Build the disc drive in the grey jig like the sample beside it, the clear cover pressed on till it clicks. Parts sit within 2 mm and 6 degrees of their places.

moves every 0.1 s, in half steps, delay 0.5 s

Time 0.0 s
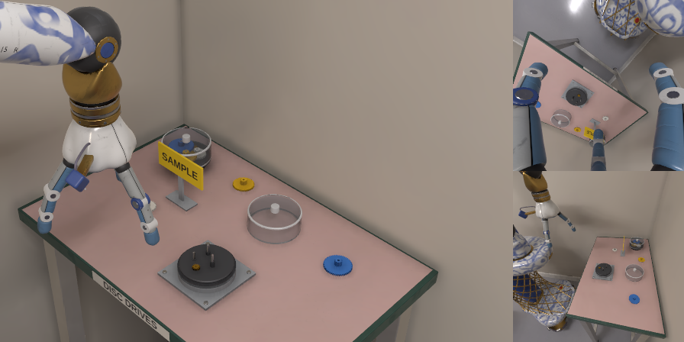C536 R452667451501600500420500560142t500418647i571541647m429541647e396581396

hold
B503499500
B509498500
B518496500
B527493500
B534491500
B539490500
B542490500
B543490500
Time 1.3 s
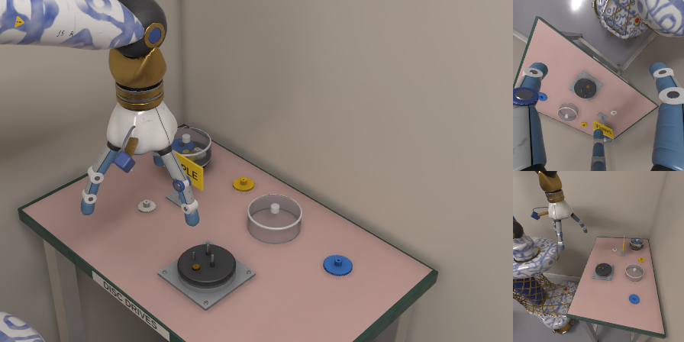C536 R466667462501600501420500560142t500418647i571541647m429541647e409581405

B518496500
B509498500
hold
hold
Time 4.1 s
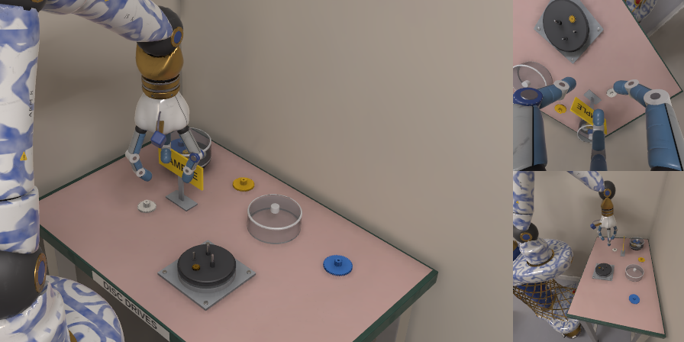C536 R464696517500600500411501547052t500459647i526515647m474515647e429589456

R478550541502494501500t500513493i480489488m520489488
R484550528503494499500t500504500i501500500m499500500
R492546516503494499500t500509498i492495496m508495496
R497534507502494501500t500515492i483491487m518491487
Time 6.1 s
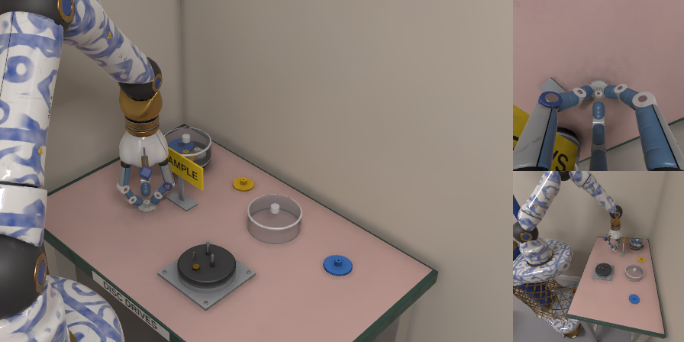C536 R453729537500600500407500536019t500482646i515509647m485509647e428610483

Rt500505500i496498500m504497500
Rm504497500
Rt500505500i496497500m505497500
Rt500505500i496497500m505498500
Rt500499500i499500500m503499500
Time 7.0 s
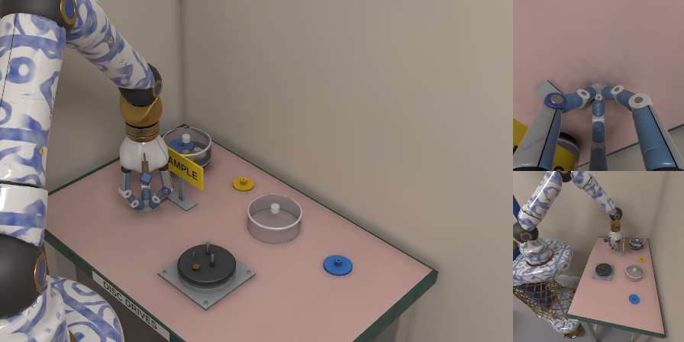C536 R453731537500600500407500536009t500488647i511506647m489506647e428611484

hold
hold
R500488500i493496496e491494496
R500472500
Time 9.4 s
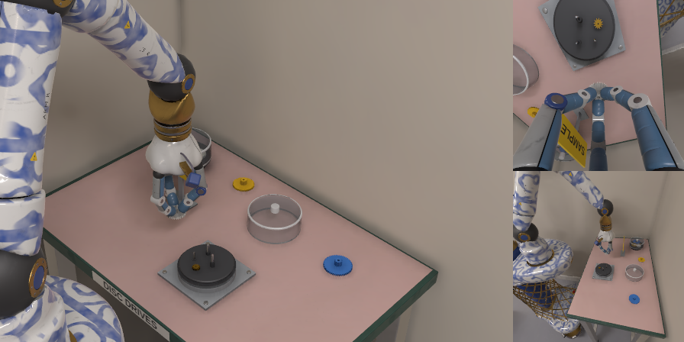C536 R471711507500600501400500507007t500488646i510506646m491505646e435592461

R500512500
hold
hold
hold
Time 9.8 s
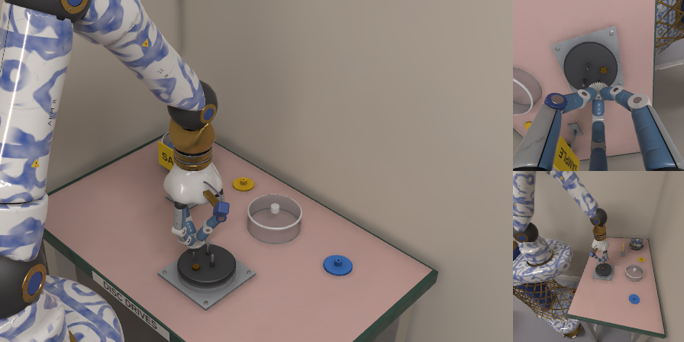C536 R478715494500600500400500496007t500488646i511506646m491505646e440591455

R498500499
R496504498500502500500
R496510500
R497514501
R500514500
R501512498
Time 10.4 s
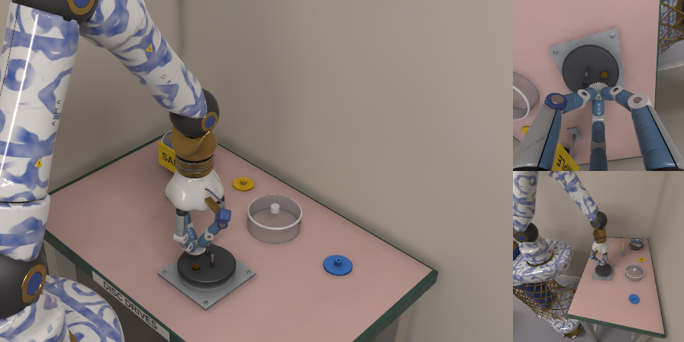C536 R478717494500600500400500496007t500488646i511506646m491505646e442592457

R500512500
R502514501
R502514501
R500512500
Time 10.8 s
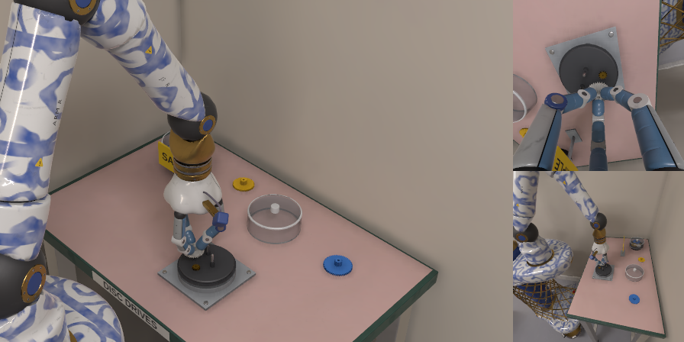C536 R478719494500600500400500497007t500488646i511506646m491505646e442592458

hold
R500500500
R500500500
hold
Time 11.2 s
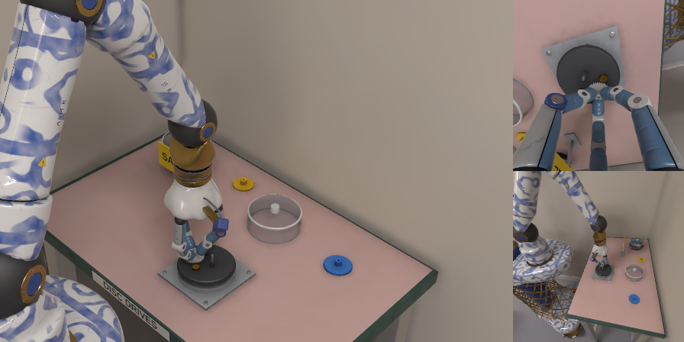C536 R478722494500600500400500497007t500488646i511506646m491505646e443594460

hold
Rt500502499i497498499m502498499
Rt500501500i499500500m501500500
Rt500499500i501501500m499500500
Rt500498500i502501500m499501500
Rt500498500i502501500m498501500
Rt500497500i503501500m497501500
Rt500496500i503502500m496502500
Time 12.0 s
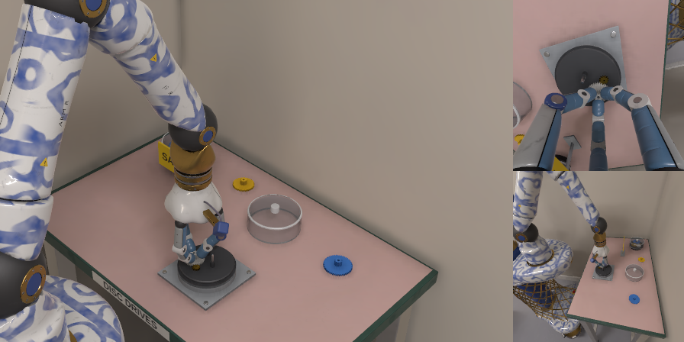C536 R478723494500600500400500497007t500488646i511506647m490505646e444594461

Ri503502500
Rt500497500m499501500
Rt500501500
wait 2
R500486500
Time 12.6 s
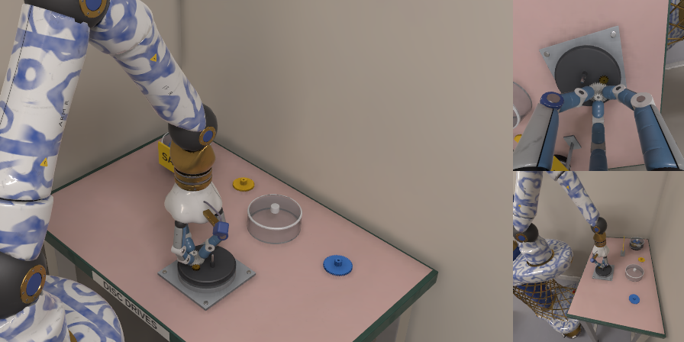C536 R478723494500600500400500497014t500484646i514507646m488506646e444594461

R502468501e480488486
R506452512500498500500t500499500m499501500
R516444527
R532458553498496499500
R546478575500494500500m499501500
R551494589500494500500
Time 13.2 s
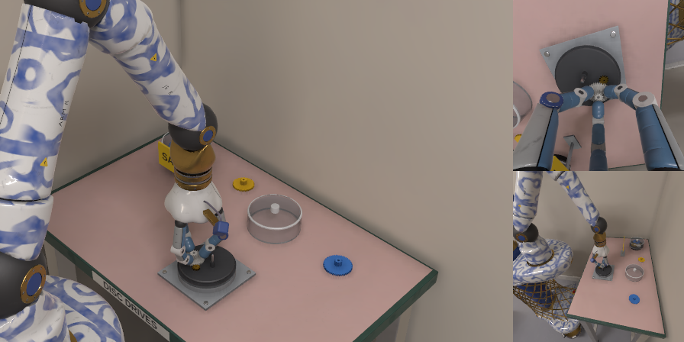C536 R478722494500600500400500497017t500484646i515508646m486507646e444594460

R550500590500494500500
R544500594501494498500
R538502596503494499500e523554558
R531502601503494499500
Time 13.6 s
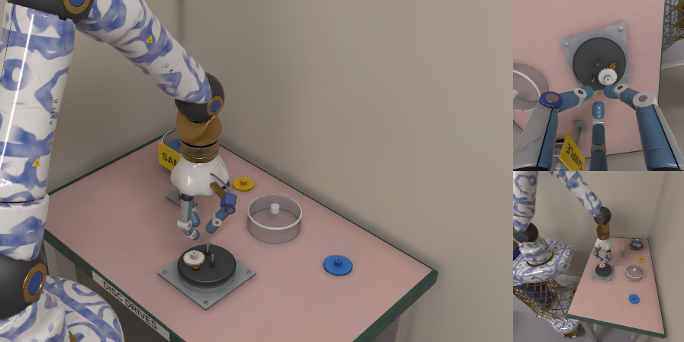C536 R481712500500600500400500495018t500483646i515508646m486508646e441592458

R522502602503494499500
R516502601503494499500
R514504600502494501500
R510524589502494501500
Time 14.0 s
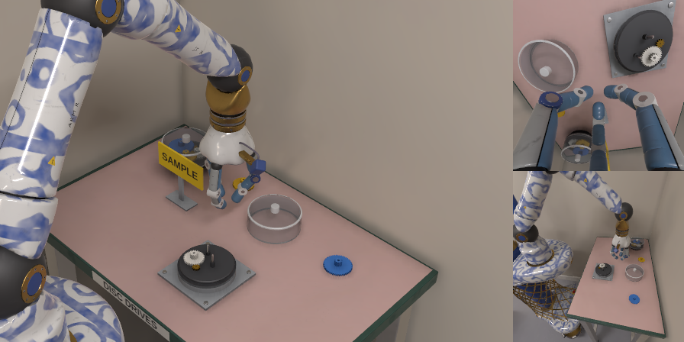C536 R492711519500600499400500491019t500483646i515508646m485509646e447602470

R507544570503494499500
R502548541
R501538516503498499500
R500522504
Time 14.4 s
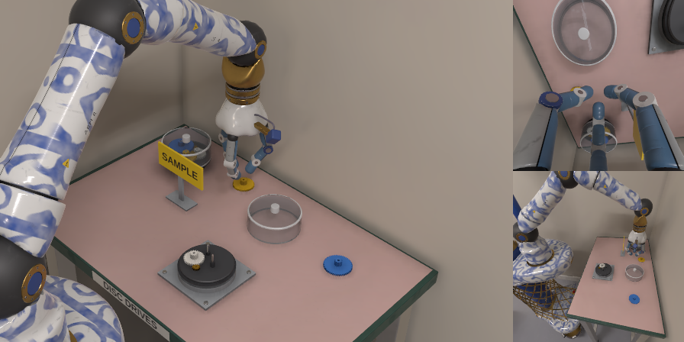C536 R497711541500600499401500486019t500483646i515508646m485509646e452616482

hold
R500502500
hold
R500502500
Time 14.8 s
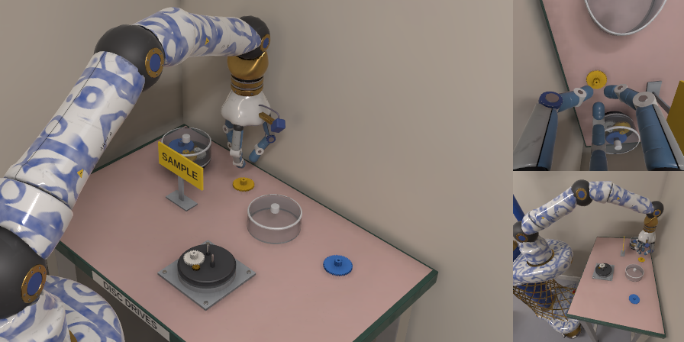C536 R498718556500600499402500482019t500483646i515508646m485509646e456632491

R500514500
R501526498
R501536498
R501536498
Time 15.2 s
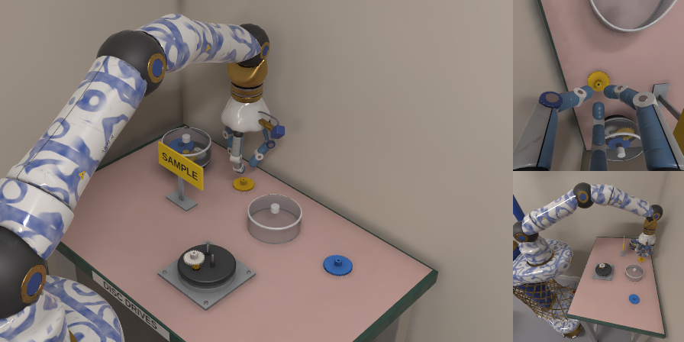C536 R498721556500600500402500482019t500483646i515508646m485509646e456634491

R500530500
R502520501
hold
hold
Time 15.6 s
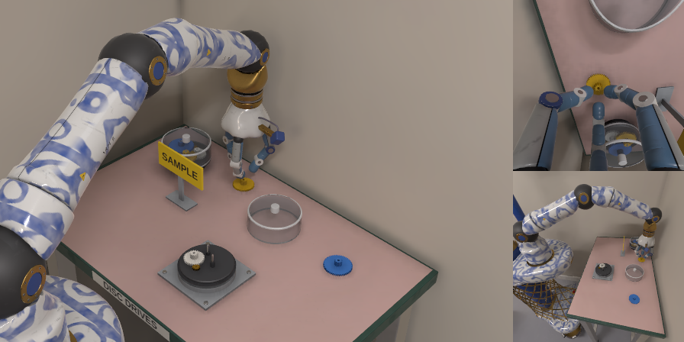C536 R499725556500600500402500482019t500483646i515508646m485509646e457635492

Rt500502500i498499500m502499500
Rt500504500i496498500m504498500
Rt500504500
Rt500504500i496498500m504498500
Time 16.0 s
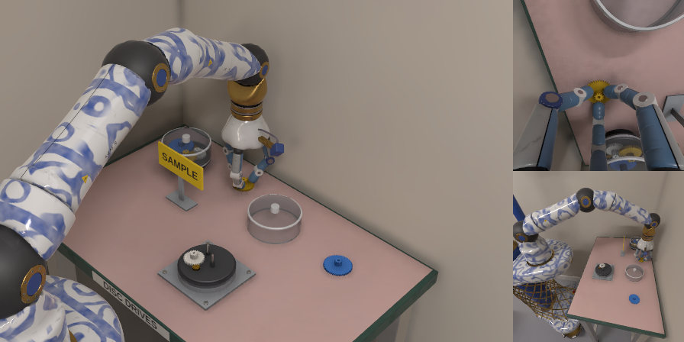C536 R499731556500600500402500482019t500483646i515508646m485509646e457638492

Rt500504500i496498500m504498500
Rt500504500i496498500m504498500
Rt500501500i498499499m502499499
Rt500504497i494497496m506496496
Rt500505497i493496495m507496495
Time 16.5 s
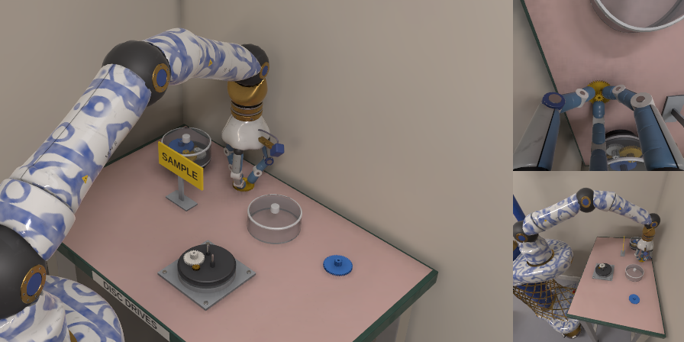C536 R499731556500600500402500482012t500486646i513507646m488507646e457639492

Rm506496496
Ri494497497
hold
Rm506497497
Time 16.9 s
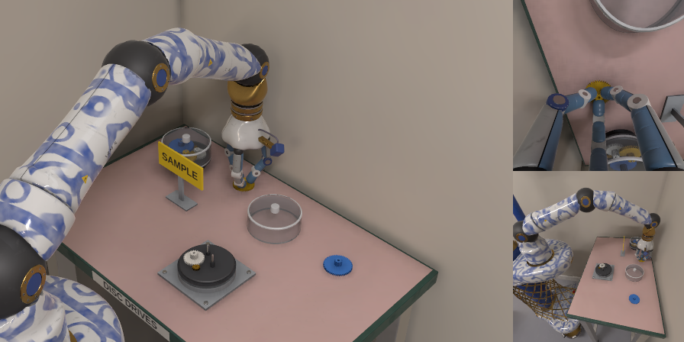C536 R499731556500600500402500482008t500488647i511506647m490506647e457638492

hold
R500488500
R500474500
R498456499
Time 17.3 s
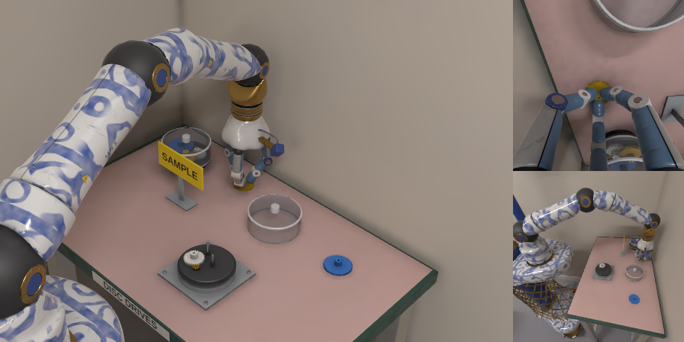C536 R499731556500600500402500482007t500489646i510506646m490506646e457639492

R500450500e490476493
R500466500e492486498
R500488500e496496500
hold
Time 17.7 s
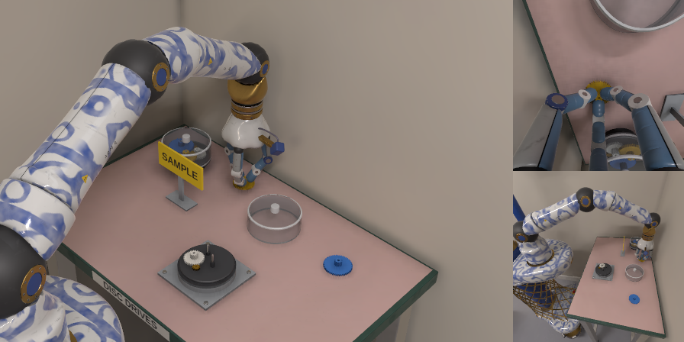C536 R499729556500600500402500482007t500489646i510506646m490506646e457638492

hold
R499480497500498500500
R497460492500496500500
R494442475500494500500
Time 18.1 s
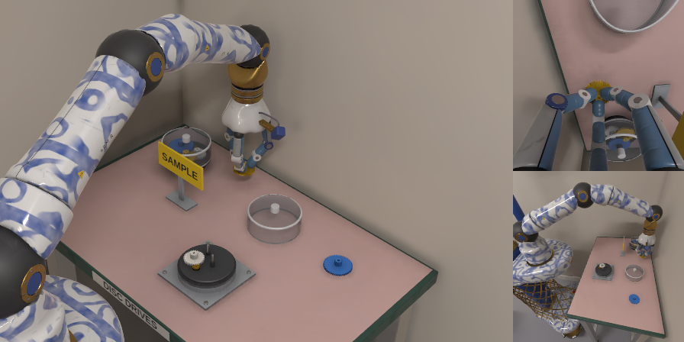C536 R499721556500600500402500482007t500489646i510506646m490506646e456634491

R488436455500494500500
R481450429499494502500
R476472411497494501500
R476490402498492499500
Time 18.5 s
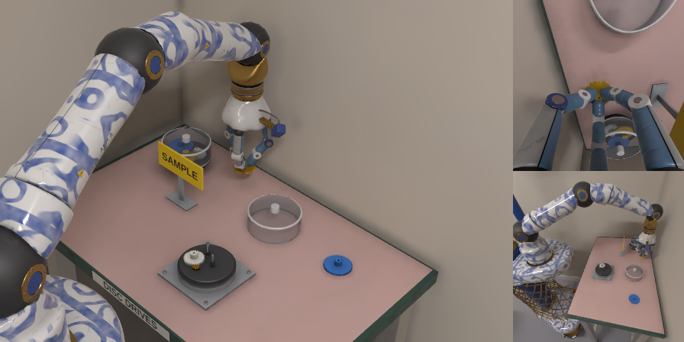C536 R499719556500600500402500481007t500489646i510506646m490506646e456633491

R475496399498492499500
R475498399497492501500e476442444
R475500399497492501500e476448444
R474500401497494501500e478452443
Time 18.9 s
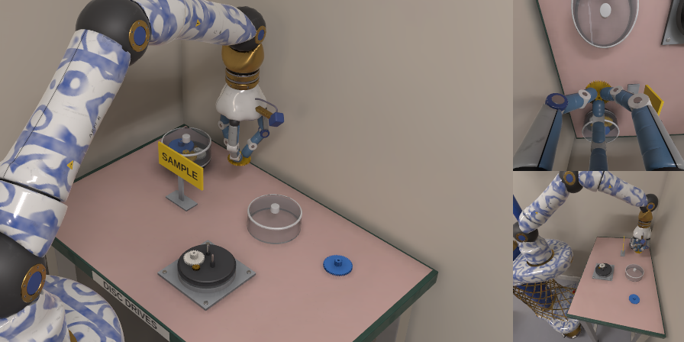C536 R496708544500600501403500477007t500489646i510506646m490506646e452618484

R474500401499494502500i495496497e483458443
R476510406499494502500
R480522417497494501500
R488532446497494501500
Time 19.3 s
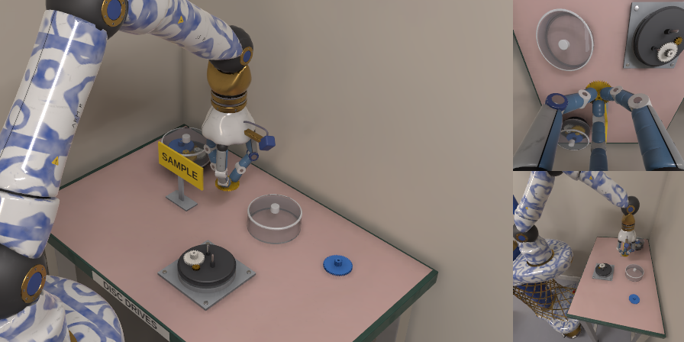C536 R490707523500600501404501471007t500489646i510506646m490506646e447602471

R492538474
R497532492
R499522497
hold
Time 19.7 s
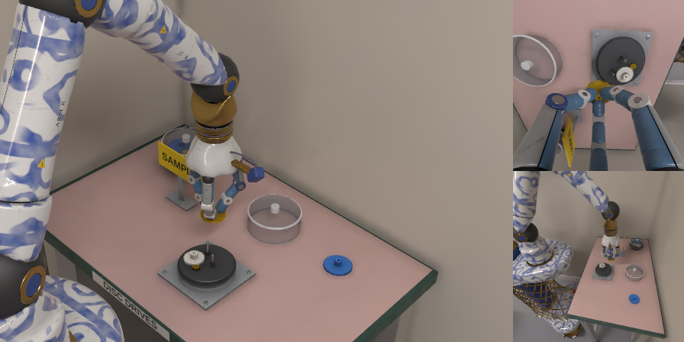C536 R485709503500600501406501467007t500489646i511505646m490506646e443593458

hold
hold
hold
R502502501
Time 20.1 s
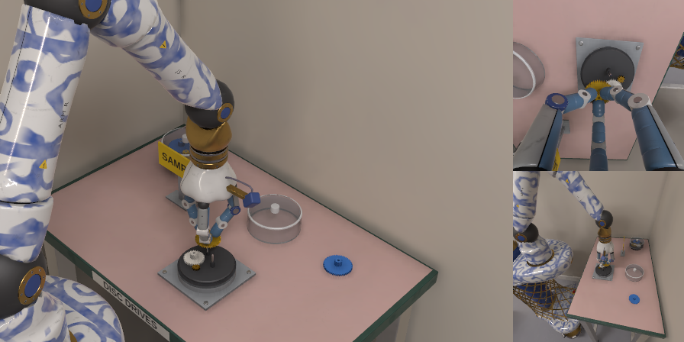C536 R484716497500600500406500465007t500489646i511505646m490506646e445593458

R502504501500502500500
R500508500500504500500
R498510499
R498510499
R500510500
R502512501
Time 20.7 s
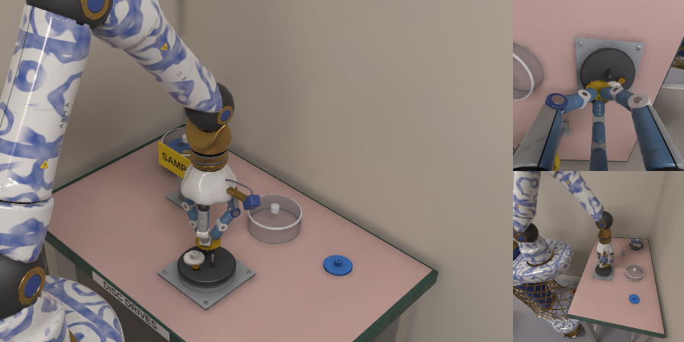C536 R484717497500600500406500465007t500489646i511505646m490506646e445594459

R500514500
R500514500
R500512500
hold
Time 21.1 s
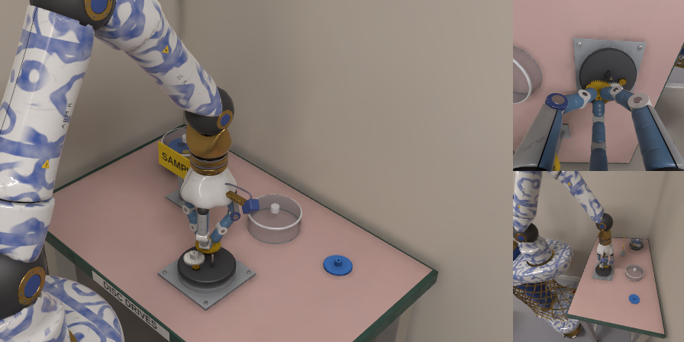C536 R484719497500600500406500467007t500489646i511505646m490506646e446594460

R500500500
hold
Rt500505497i494498497m505497497
hold
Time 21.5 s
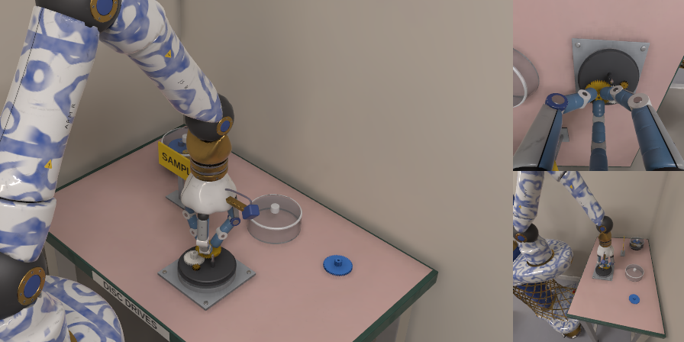C536 R484722497500600500406500466007t500489646i511505646m490506646e447596461

hold
Rt500502499i497498499m503498499
Rt500500501i500499500m501500500
Rt500499500i501500500m499500500
Rt500498500i502501500m499501500
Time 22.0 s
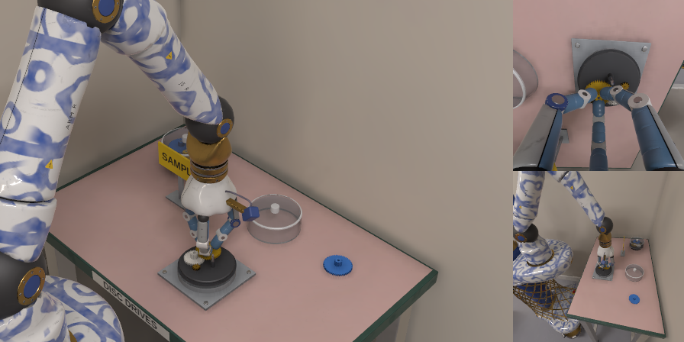C536 R484722497500600500406500466007t500489646i510505646m490506646e448596462

R500500500t500497500i502501500m498501500
Rt500497500i503501500m497502500
Rt500497500i503501500
Ri502501500
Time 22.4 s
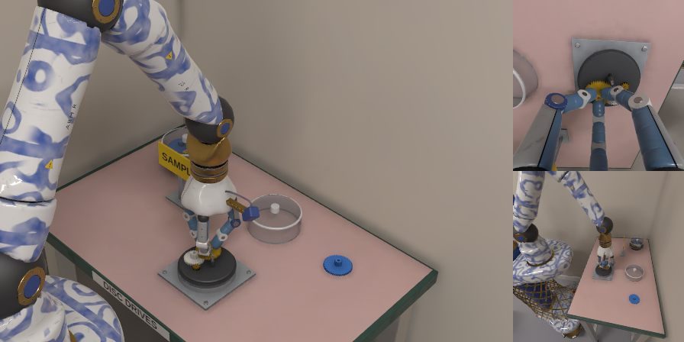C536 R484722497500600500406500466008t500489646i511506646m490506646e448596462

hold
hold
hold
hold
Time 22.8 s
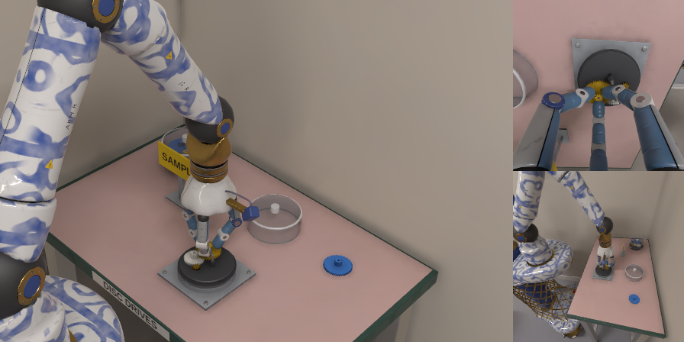C536 R484722497500600500406500466014t500485646i513507646m487508646e448596461

R501486498
R503470499
R517454501500502500500
R537448502500504500500t500499500i500501500m499500500
R565464502500508500500
R591486504500510500500e533522518
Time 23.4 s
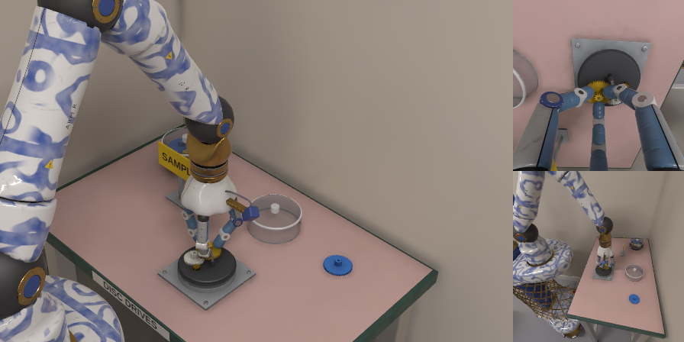C536 R484722497500600500406500466017t500484646i515508646m486508646e448596461

R606498506500512500500
R606500506500512500500
R605500504500512500500
R604500505501512498500
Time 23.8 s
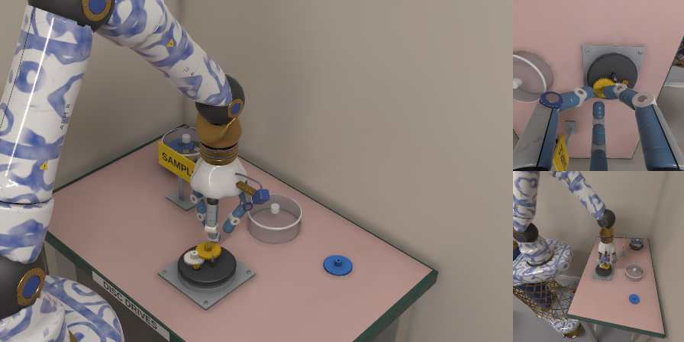C536 R489712498500600500405500469017t500483646i515508646m486508646e446593457

R604502505501512498500
R599506505501512498500
R587524504501512498500
R570542502501512498500
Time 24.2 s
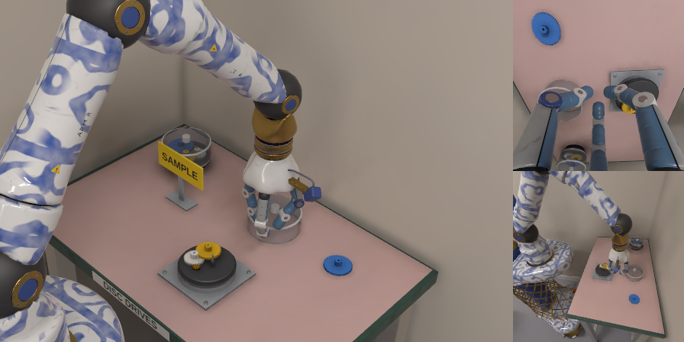C536 R511711499499600500403499477018t500483646i515509646m485508646e456599462

R541546502501508498500
R517538501501506498500
R502520501
hold
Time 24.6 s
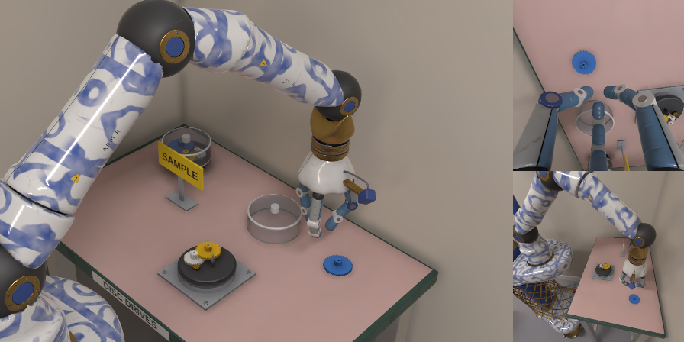C536 R533712500499600500401499486018t500483646i515509646m485508646e469610465

R499500502
hold
R500502500
R499514497
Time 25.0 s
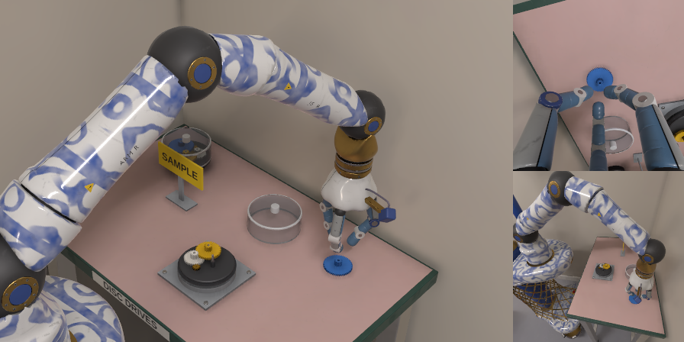C536 R541721500499600500400499492018t500483646i515509646m485508646e477620467

R498526495
R500534496e505514509
R499536497e504516511
R498530499
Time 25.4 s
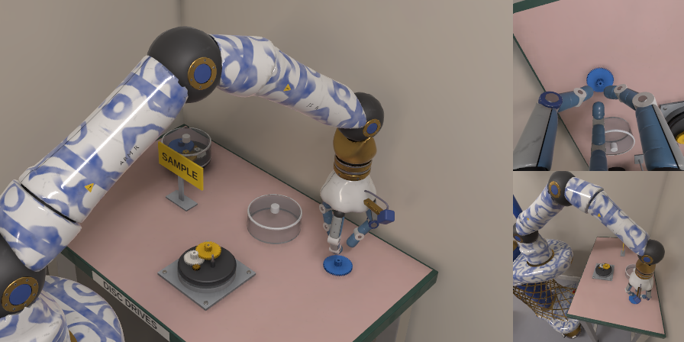C536 R541721500500600500400500492018t500483646i515509646m485508646e477620467

R500520500
hold
hold
hold
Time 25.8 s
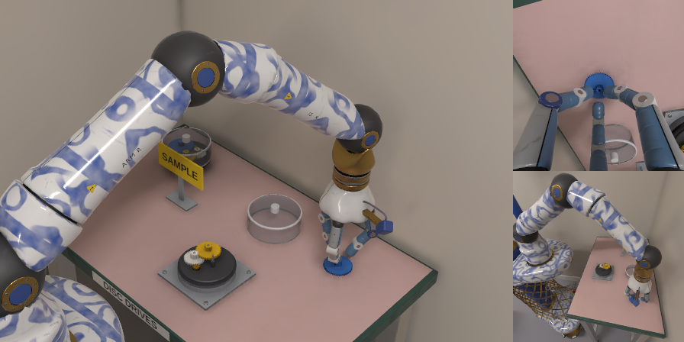C536 R541727499500600500400500492018t500483646i515509646m485508646e478622468

Rt500504500i496498500m504498500
hold
Rt500504500i496498500m504498500
Rt500504500i496498500m504498500
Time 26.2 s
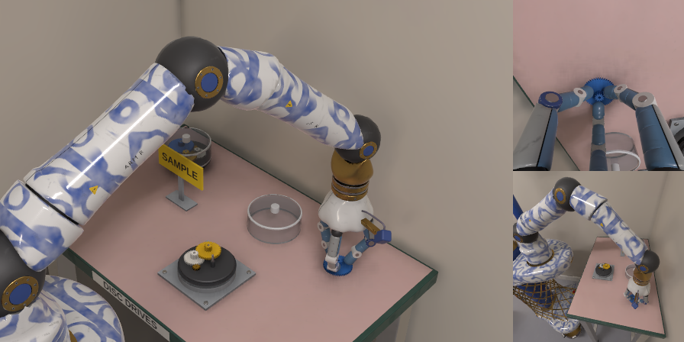C536 R541731499500600500400500492018t500483646i515509646m485508646e479625469

Rt500504500i496498500m504498500
Rt500500499i498499499m501499499
Rt500503498i495496496m505497496
Rt500504497i493496495m507496495
Rt500505498i494497497m506497497
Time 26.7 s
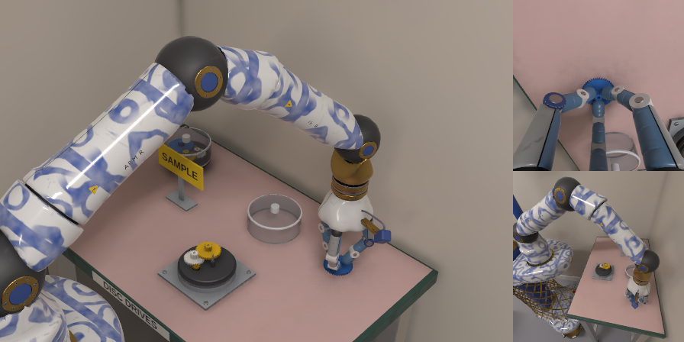C536 R541731499500600500400500492009t500487646i511507647m489506647e479625469

hold
hold
R500488500m505496497
R500474500i494497497
R500458500
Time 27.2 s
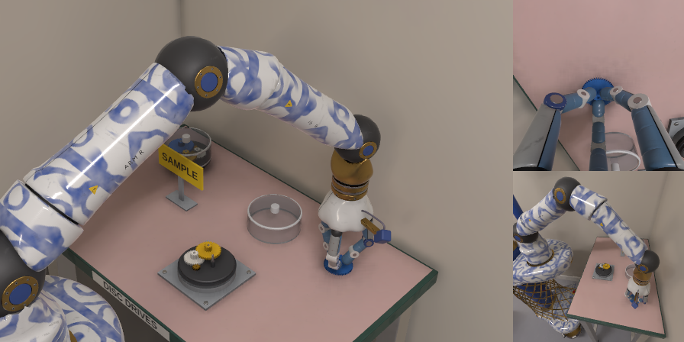C536 R541731499500600500400500492007t500488646i510505646m490506646e479625469

R500450500
R498466499
R500486500
R500498500500500500500
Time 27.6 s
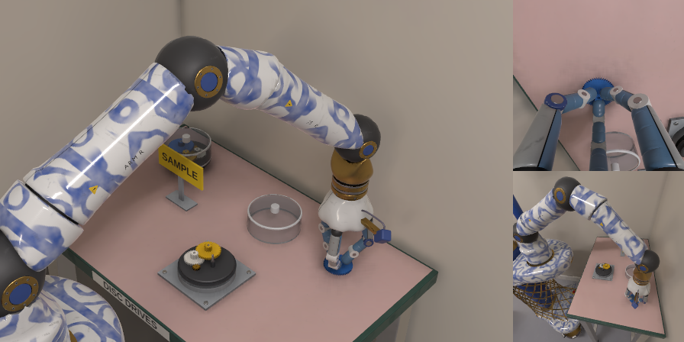C536 R541730499500600500400500492007t500488646i510506646m490506646e479624469

hold
hold
R498482499500498500500
R490464497500496500500
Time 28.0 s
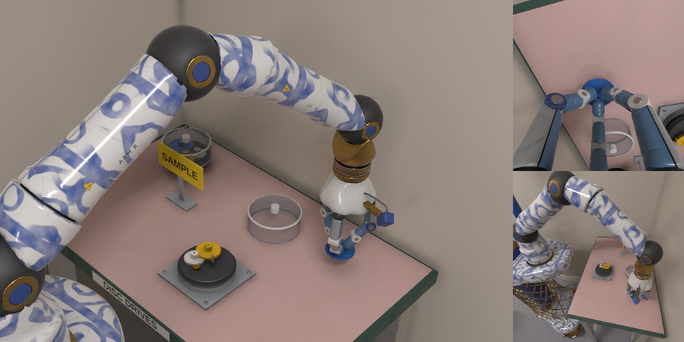C536 R540722499500600500400500492007t500488646i510506646m490506646e476620467

R466452493500494500500
R441454489500492500500
R420468486500492500500
R405486486499492502500e438444486
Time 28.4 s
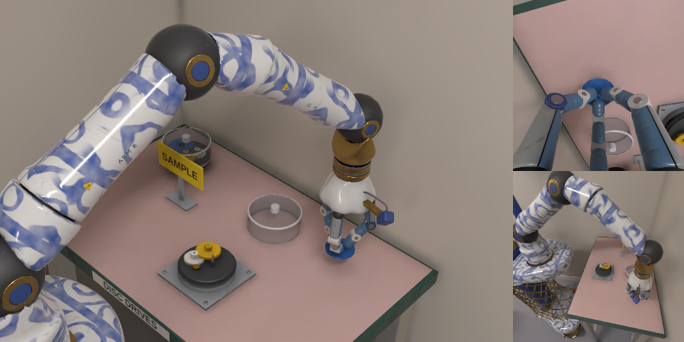C536 R540721499500600500400500492007t500488646i510506646m490506646e476619467

R400498483499490502500
R398500482499490502500
R399498480499490502500
R398498482497490501500
